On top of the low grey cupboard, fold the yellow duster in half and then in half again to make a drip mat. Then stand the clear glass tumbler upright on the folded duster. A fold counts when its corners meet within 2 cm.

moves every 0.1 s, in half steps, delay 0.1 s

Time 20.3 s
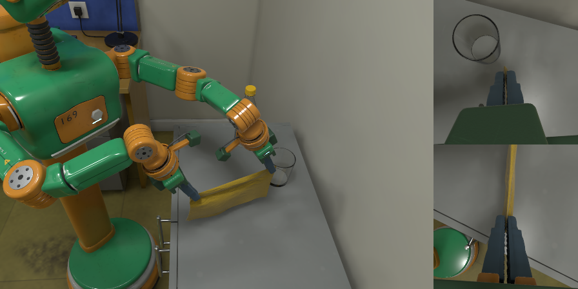C544 R495652368541589521544500410003e423614342 L543652391541589520544500410003e488608419

hold
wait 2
R493516506489500495500 L492516508491500496500
R490532513480500490500 L489532515480500490500e543532585
R488540523475500487500 L487542527473500487500e540542603
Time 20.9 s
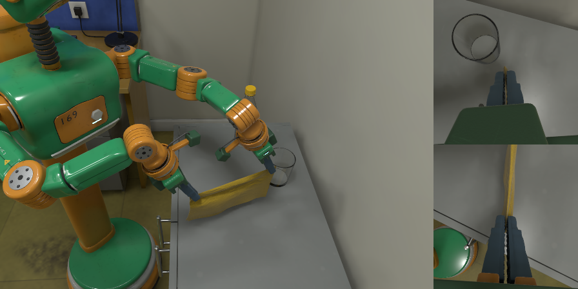C544 R495653368542589518544497410003e422614342 L543653391542589519544498410003e489609422

R487542527471500486500 L482546534470500488500
R483544532467500484500 L479546535468500489500
R478544537467500484500 L478546537467498486500
R477542540469500485500 L477544540467498486500
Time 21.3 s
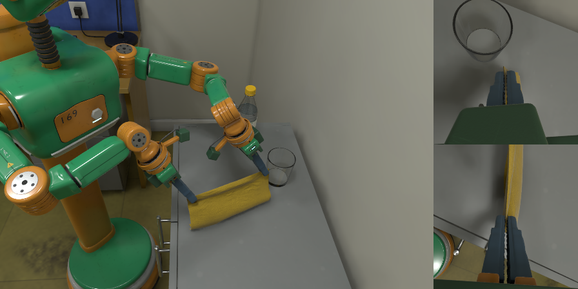C544 R492662373551586500543474413003e422618341 L540662396552586501542475413003e495618445

R478542543469498485500 L475542544467500486500
R477540545469498485500 L475542546469500487500
R476538547471500486500 L474540548470500488500
R475532546477500488500 L472534547476500490500
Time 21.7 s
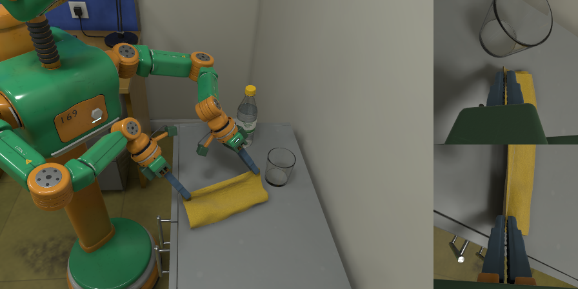C544 R488671382561577481539451422003e426623349 L536671405561577481538451422003e491623466

R477526545486500492500 L473526545485500494500
R480518539493500497500 L478518537493500497500
R483514532 L483514530496500498500
R487506521500500500510 L487508521500500500510
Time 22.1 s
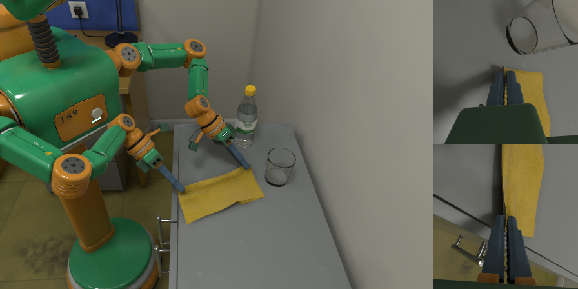C544 R484677392566570472535439429003e430628359 L531677414565570472535439429003e485621479

R492500510502500501500e506494507 L491500511
R492498508506498502500e506484500 L492496508506500502500
R493498512509498504500e505484498 L493496512509500504500
R490498520514500508500e503492499 L490498520512500507500
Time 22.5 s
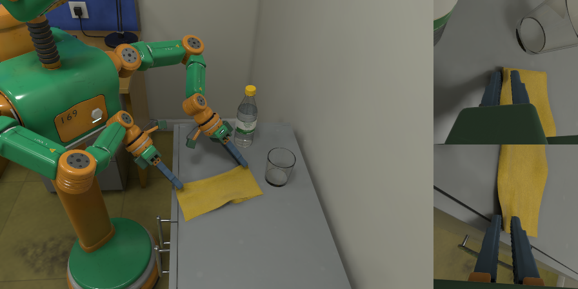C544 R482678395565571474536441428013e432627361 L530678418565571473535441428013e484619482

R484498528520500510500e501496498 L486498529518500509500
R485488522518500509500e499496493 L482488523520506510503
R488472504512502507500 L482474506516520509500
R488462487508502506500 L485464489512532507500
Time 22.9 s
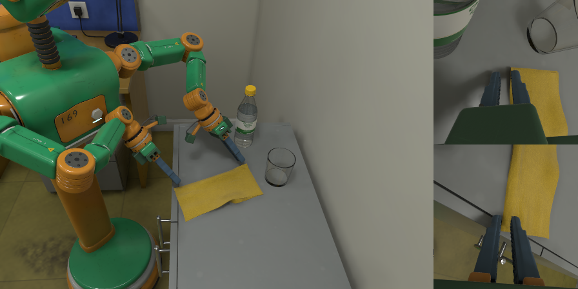C544 R480677399561577481539451422013e432626361 L527677422560577480537451421016e483617483

R488458476506502507500 L485462483508536508500
R488458467506502507500 L485464483508536508505
R487460462506502507500 L483466484508536506500
R487464458506502507500 L481468483510536506503
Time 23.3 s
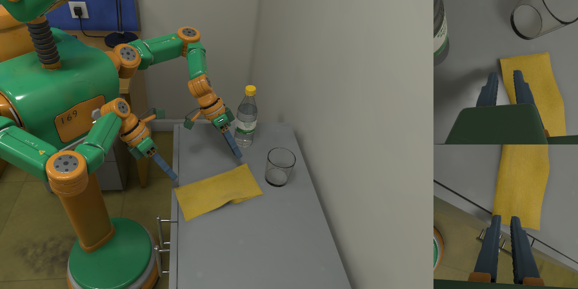C544 R478668395556581485540457419013e430622354 L525669420549582472520458411021e482614485

R485466453506502507500 L482472482510534506500
R485468448506502507500 L482476482511534505503
R486468445506502507500 L480478481509536504500
R485470442504502506500 L479480483509536504503
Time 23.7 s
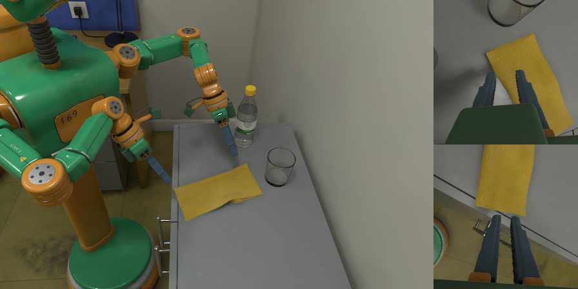C544 R475661386552585489542464417013e425619345 L521663416538587468498466406027e483613484

R483472441504502506500 L479484483512536503500
R482474439506502507500 L479488483513536501503
R483476437506502507500 L479488483513536501500
R484478435505502509500 L479490483512534503503e520500473
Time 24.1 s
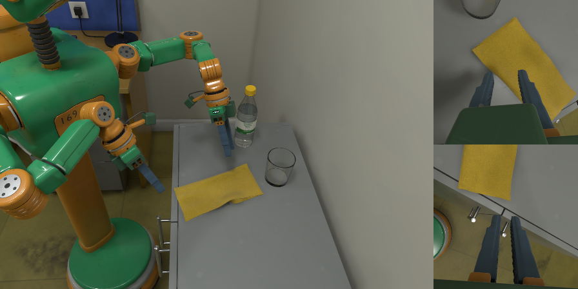C544 R472654372547588493543470415013e414615334 L517660412526591466471474408033e486615479

R483478437505502509500 L479492483513534501500
R485480437506502507500 L481496483512536498500
R484482439506502507500 L482498486512536498500
R485484442504502506500 L482498486512534498505
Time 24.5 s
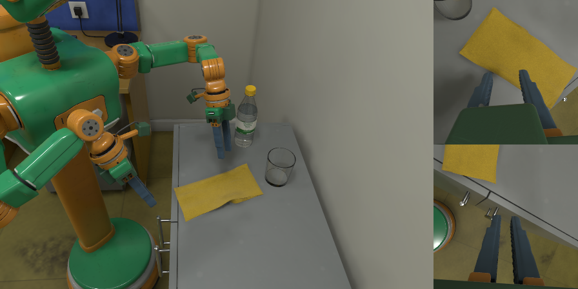C544 R470650360543590497544476413013e407614330 L513659409518593469451481415036e489615475

R484486444503502508500 L482500486512534498500
R485488446505502509500 L482504486512534498503
R486490451506502507500 L484504487512536496500
R489492454506502507500 L485504489511536494503
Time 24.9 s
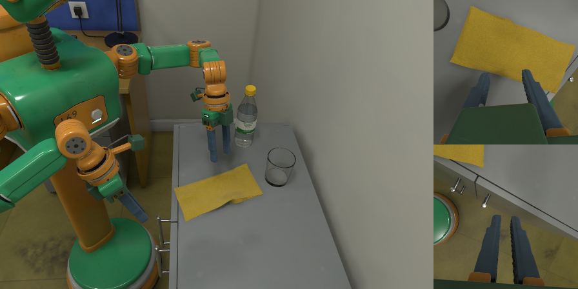C544 R467646347538593501544483412013e401612327 L510659405511596474429489430044e492616468

R488494461506500507500 L486506492511534494500
R490496468506500507500 L490508494511534494503
R493496475504502506500 L492510494509532495500
R495498485502502505500 L493506495506524496500
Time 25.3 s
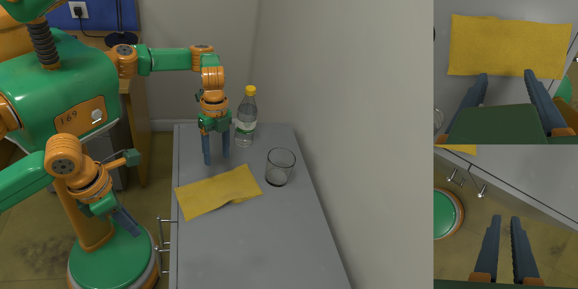C544 R465645340534594506545489411013e400611327 L508660404509597479415497448050e493616464

L496504500503512497500
R496500500 L497500501
hold
hold
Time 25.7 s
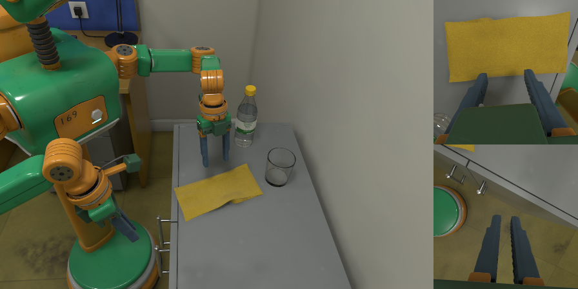C544 R465645338531595506544491411013e400611327 L507661403509598481410500457050e494617463

hold
hold
R500500500 L501500498
R500500500
hold
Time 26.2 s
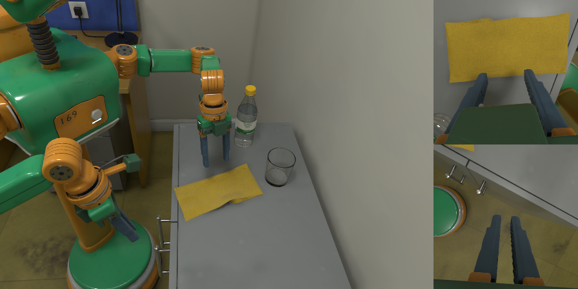C544 R465645338531595506544491411013e400611327 L508661403509598481410500457050e494617463

hold
L501524498509502504506
L503548497517502507509
L504558495517502507500
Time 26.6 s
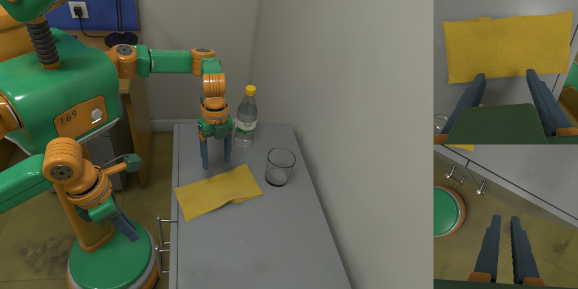C544 R465645338531595506544491411013e400611327 L508664402507599485409500458059e494617461

L503556497513502505500
R497500501 L500550500507500503500
L499542502
L497536501500500500500
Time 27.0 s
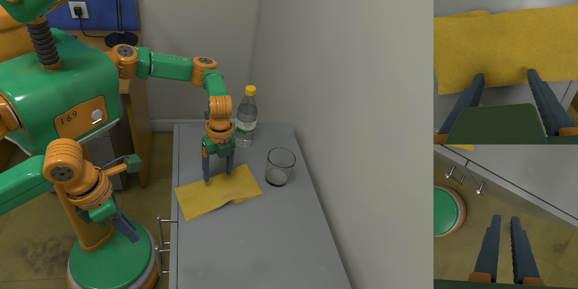C544 R465645337531595506544491411013e400611327 L509676402503600493409500458059e495621455

L497528501
L498520499
L497514501501502498500
L489506500501512498500
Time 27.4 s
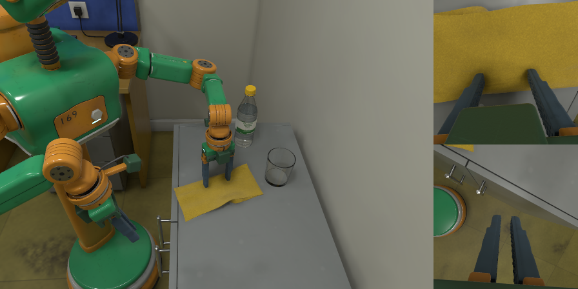C544 R465645337531595506544491411013e400611327 L509681402503600493409500459059e494624455

L480502501500524500500
L475502503499532502500
L472502504499536502500
L472502506500538500500
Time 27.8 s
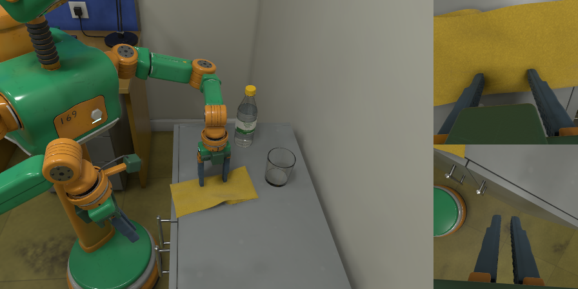C544 R465645337531595506544491411013e400611327 L506682402502600493403500475059e494624456

L471502508500538500500
L470502509499538502500
L471502512501538503500e501492509
L473502513502538501500
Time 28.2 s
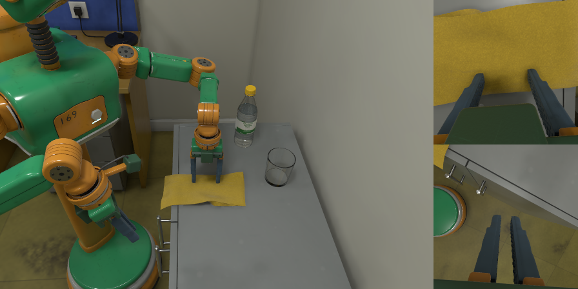C544 R465645337531595506544491411013e400611327 L500682403500600492400500502059e494624458

L472502515500538500500
L474502515499538502500
L475502518501540503500
L476502521501540503500
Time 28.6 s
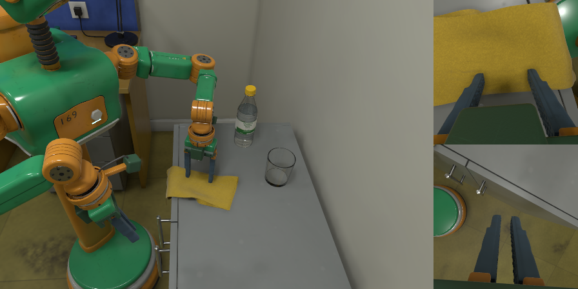C544 R465645337531595506544491411013e400611327 L495682406498600493405500532059e493623461

L478502521500538500500
L478502521500538500500
L480502522502538501500
L483502525501538503500
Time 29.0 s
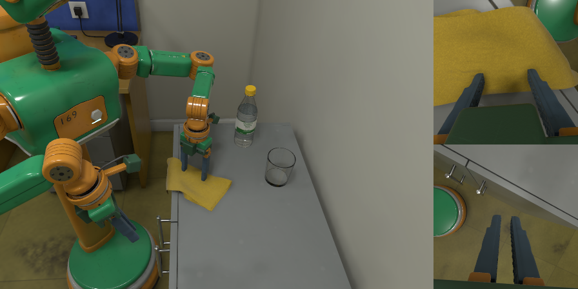C544 R465645337531595506544491411013e400611327 L491682410497600494417501556059e492622465

L485502526499538502500
L484502528500538500500
L487502527500540500500
L489502528502538501500
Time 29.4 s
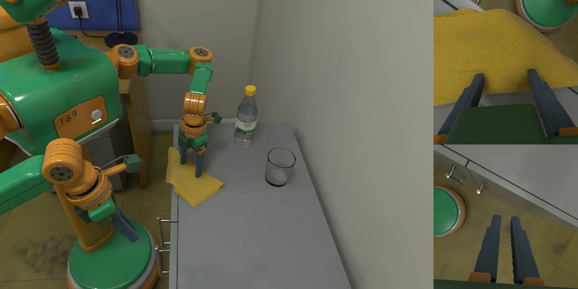C544 R465645337531595506544491411013e400611327 L488682415495600495436501576059e491621469

L490502529502538501500
L493502527500538500500
L495502528500538500500
L497502527502532501500
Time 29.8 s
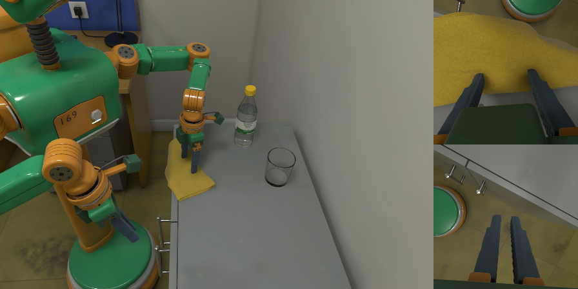C544 R465645337531595506544491411013e400611327 L487682420494600496455501589059e490620472

L498502521502526501500
L499502513500516500500
hold
hold
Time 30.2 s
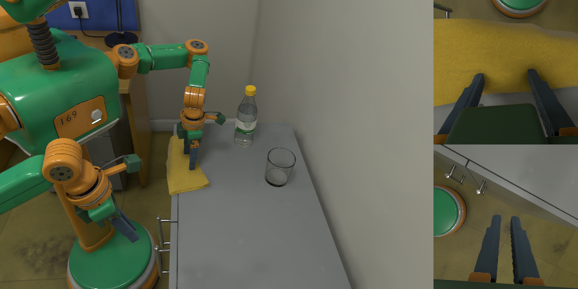C544 R465645337531595506544491411013e400611327 L487682423494600497470501595059e488619475

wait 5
L499504502
L510506502
L523504501
L536504497
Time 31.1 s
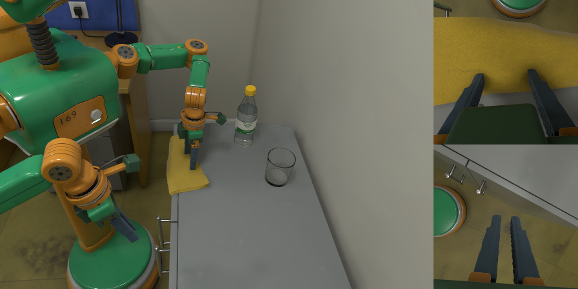C544 R465645337532595506544491411013e400611327 L488682423494600498470500595059e488619475

L540506493
L539506490
L538506487
L539506484
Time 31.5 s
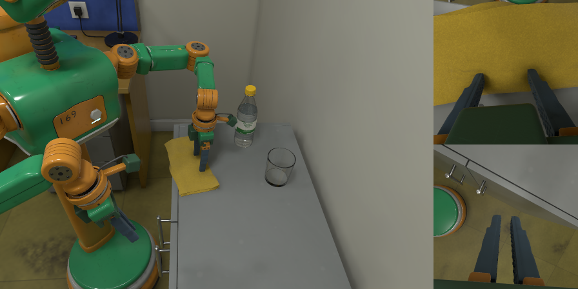C544 R465645337532595506544491411013e400611327 L497682421493600498470500595059e490620472

L538506481
L534506480
L533506477
L532506474
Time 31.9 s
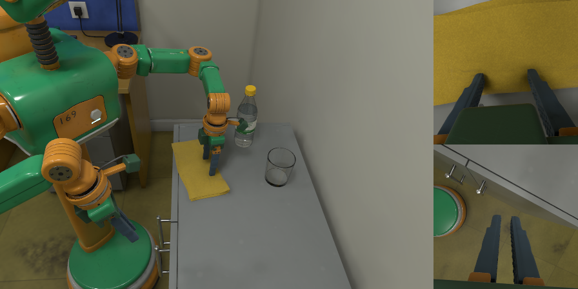C544 R465645337532595506544491411013e400611327 L503682417493600498470500595059e492621468

L530504474
L527504472
L525506471
L522504472
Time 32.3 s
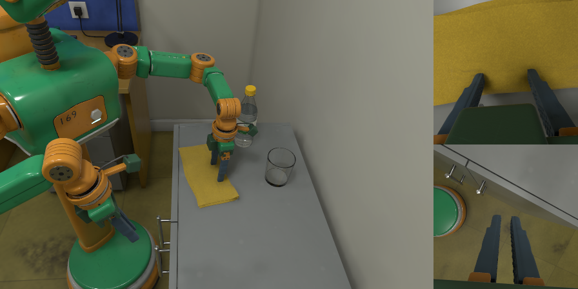C544 R465645338532595506544491411013e400611327 L510682411493600498470500595059e494622459

L519502475501500498497e506492470
L511484485502500494500e504484484
L503458497502500490497e503482497
L500430504503500486500
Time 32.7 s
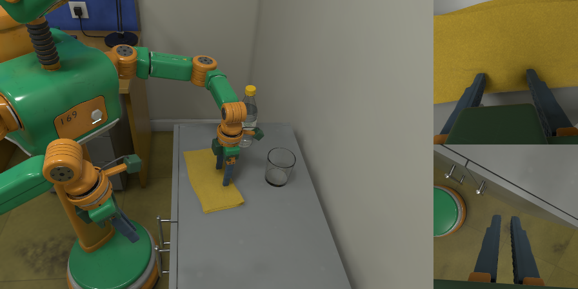C544 R465645337531595506544491411013e400611327 L513679407495600499470500595053e495621455

L500416511505500483497
L498424510507500479500
L498442510507500477500
L500466506506500485500
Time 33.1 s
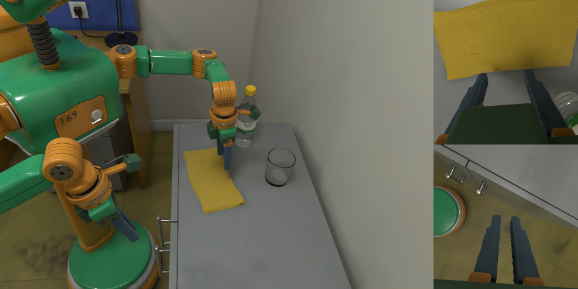C544 R465645338531595506544491411013e400611327 L513664409509600502470501595049e495615456

hold
hold
hold
L487524499498498506500
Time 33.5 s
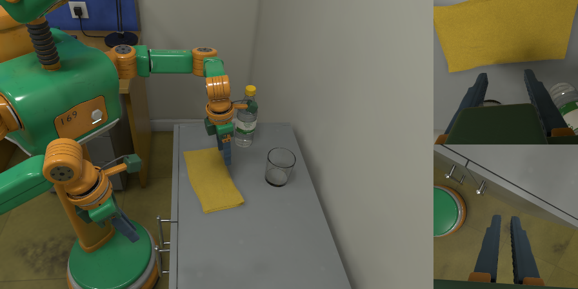C544 R465645337531595506544491411013e400611327 L513661410513599504470500595049e495614456

L479548498497496507500
L481558499497498507500
L485556500498498506500
L489552500498498506500
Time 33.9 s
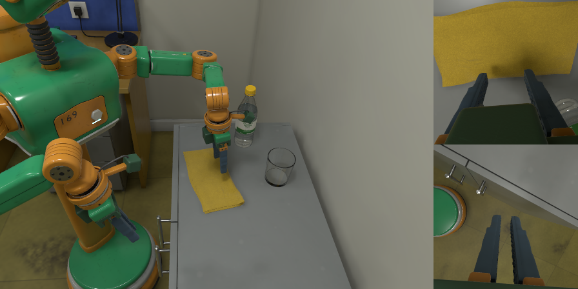C544 R465645337531595506544491411013e400611327 L511671409508600503468500595049e495617457

L491544501
L494536500
L496528500
L497520501
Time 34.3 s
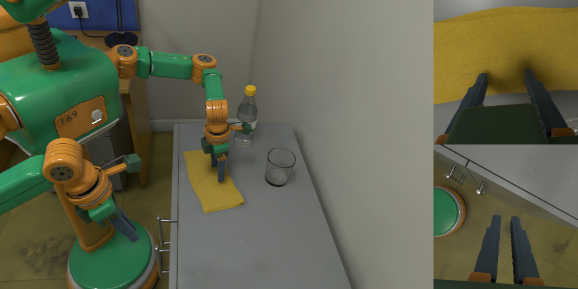C544 R465645338531595506544491411013e400611327 L509680409507600502468500595049e494621457

L497514501
L498508499
hold
hold
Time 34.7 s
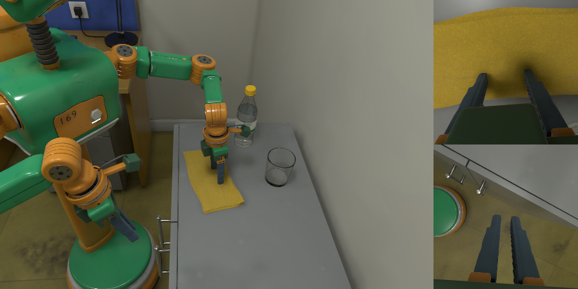C544 R465645338532595506544491411013e400611327 L509682409507600502468500595049e494622457

L500508500500500500490
L500512500501500498490
L499512502502500496490
L499512502502500496490
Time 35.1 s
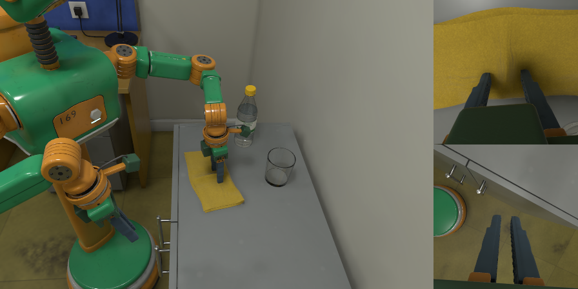C544 R465645338532595506544491411013e400611327 L509682409508600502468500595039e494622457

L499512502502500496490
L499512502502500496490
L499512502500500500490
L501512503499500502490
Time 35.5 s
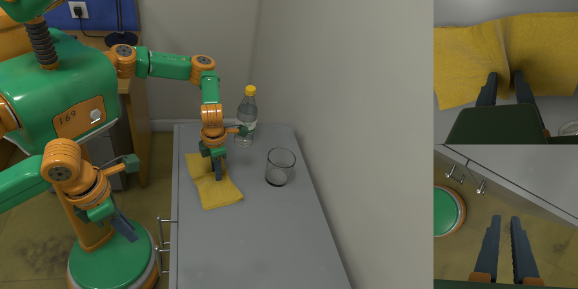C544 R465645337532595506544491411013e400611327 L509681409511599503468500595020e494622457

L501512503500500504490
L501512503500500504493
L501512503499500502494
hold
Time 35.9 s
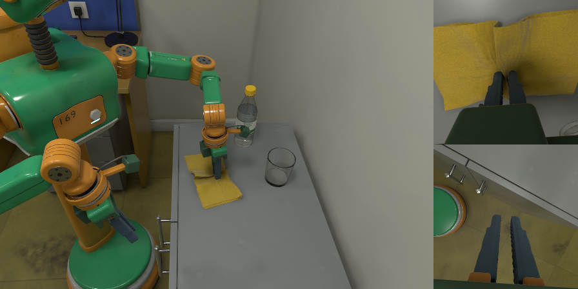C544 R465645337532595506544491411013e400611327 L509682409508600503468500595006e494622457

hold
hold
L501488503503500503500
L502464505507504505490
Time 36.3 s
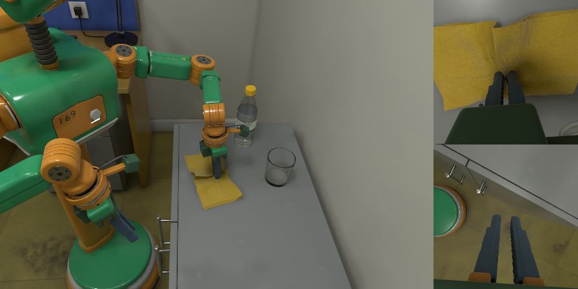C544 R465645337532595506544491411013e401611327 L509681409508600503468500595005e494622457

L506440511512512507500
L506426518517518505500
L506432522522524505500e507464468
L510444523524530504500e506456470
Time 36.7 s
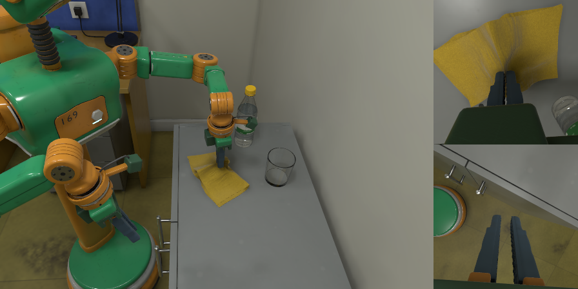C544 R465645338531595506544491411013e400611327 L511669411505599511477490597002e495618454

Re501500503 L512456524523534503500e504456476
L513464525522534500500
L513472527522534500500e498464484
L513478527520534498500e497462492
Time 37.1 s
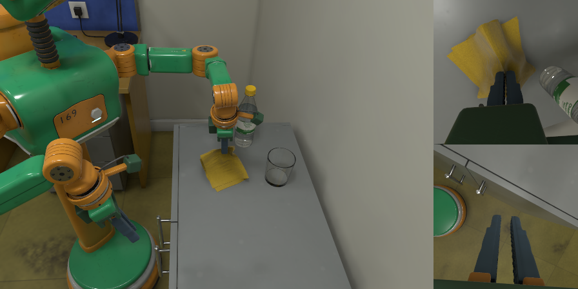C544 R465645337531595506544491411013e400611327 L514661416507596526501474597002e496610450

L513478527519532497500e495464496
L511480526519534497500e496470498
L511484526517534496500e496472500
L511488526517532496500e496478505
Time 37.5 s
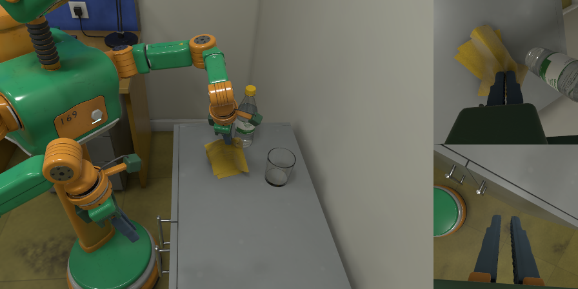C544 R465645337531595506544491411013e400611327 L517656421517592536523461589002e495602449

L506494518510518497500
hold
hold
hold
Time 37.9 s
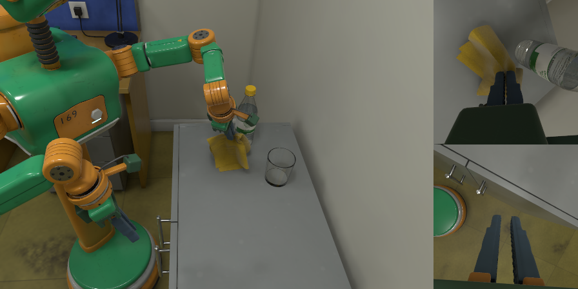C544 R465645338531595506544491411013e400611327 L518655424522589539532456584002e495600451

L498498499500502500500
hold
L497500501
hold
L497500501
hold
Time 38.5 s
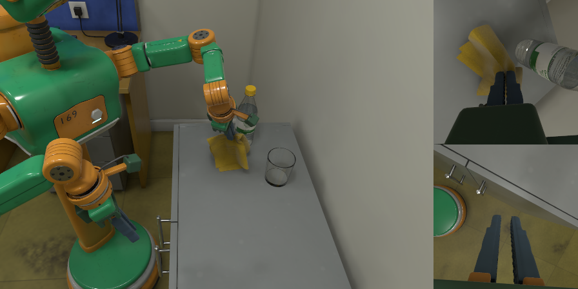C544 R465645337531595506544491411013e400611327 L518655424522590539533456584002e495600451

hold
L496498498501500498500
L496488494e496486488
L494476489503500499500e493474480
L491470485504500500500e491470475
L490470487e493476475
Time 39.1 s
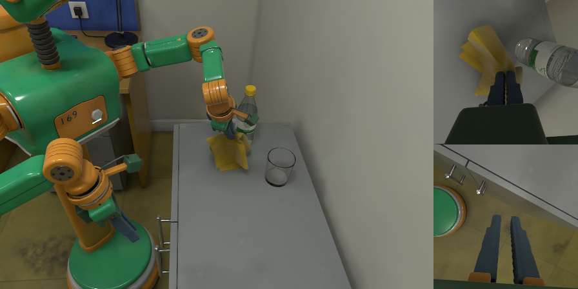C544 R465645338531595506544491411013e400611327 L518653423523589539532455583002e494597449

L492482492503500499500e493482484
L496492498e497492492
hold
hold
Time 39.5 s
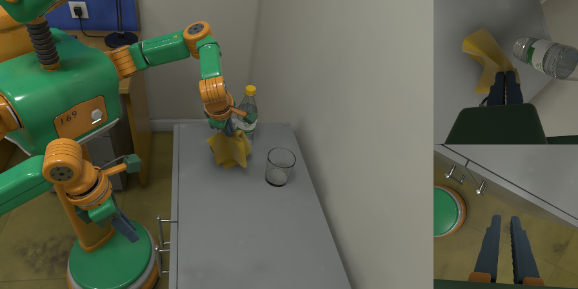C544 R465645337531595506544491411013e400611327 L517649421523588541532453582002e493593446

hold
hold
hold
hold
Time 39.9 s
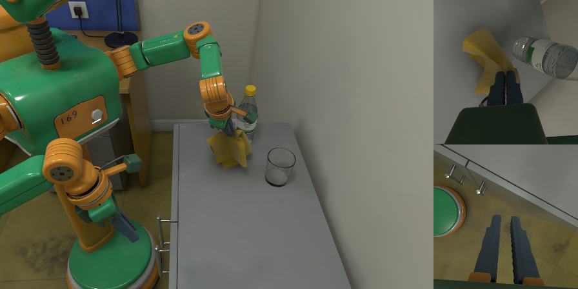C544 R465645337531595506544491411013e400611327 L517649421523588541532453582002e493593446

hold
hold
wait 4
L480500496497494503500
L461500490493490506500e495488496
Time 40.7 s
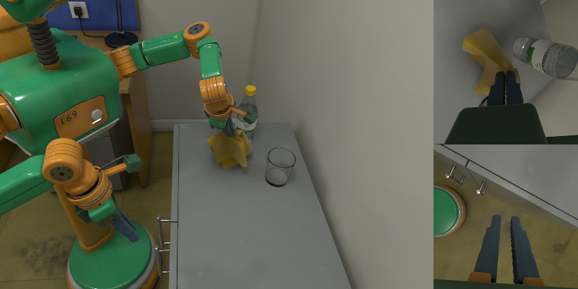C544 R465645337531595506544491411013e400611327 L517649421523588541532453582002e493593446

L441498485489486511500e494484498
L431498483488482513500e496490500
L425498482486480514500e497496501
L427500483486480514500e498496504
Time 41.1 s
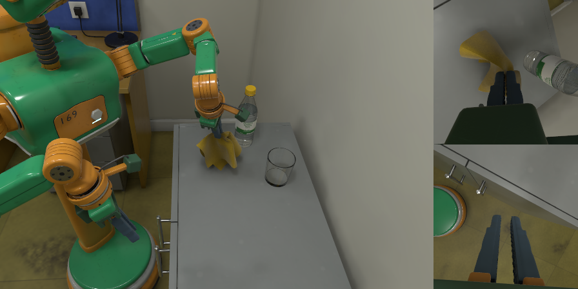C544 R465645337531595506544491411013e400611327 L505649417513592536525462589002e492590446

L425498482486482514500
L426498480486482514500
L426498480486482514500
L426500480484482513500
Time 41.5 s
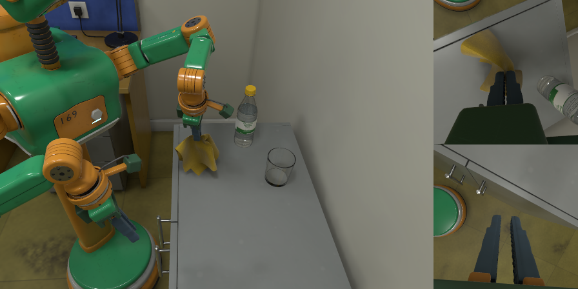C544 R465645337531595506544491411013e400611327 L492648414503596529518471594002e491590447

L427500483482480512500
L427500483481480514500
L428500481479478515500
L434500481479478515500
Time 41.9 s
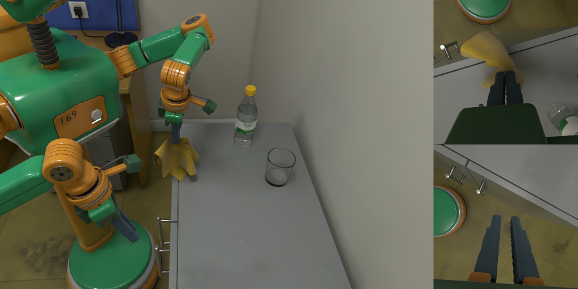C544 R465645337531595506544491411013e400611327 L477649410493598517507484598002e491589449

L447500487479480513500
L464502492483484510500
L480502496489490506500
L492500499
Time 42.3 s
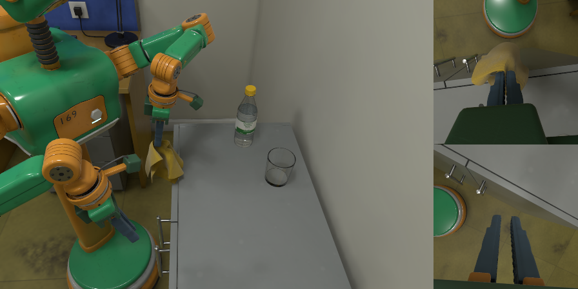C544 R465645337531595506544491411013e400611327 L467649406484599501494498600002e491591454

hold
hold
hold
hold
